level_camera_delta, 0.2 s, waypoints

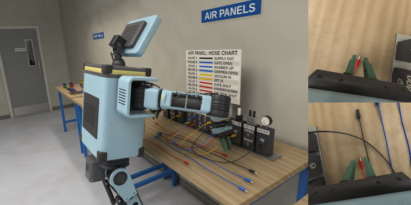R 369 566 1152, 19 93 -32, -84 -1 -54, 26. L -22 566 1773, -19 93 33, 86 -1 50, 23. Base. Camera 1471, -1 24 97, 100 5 0

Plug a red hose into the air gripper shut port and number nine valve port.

R495515508500498500497 L506515489500510500499 B500500500
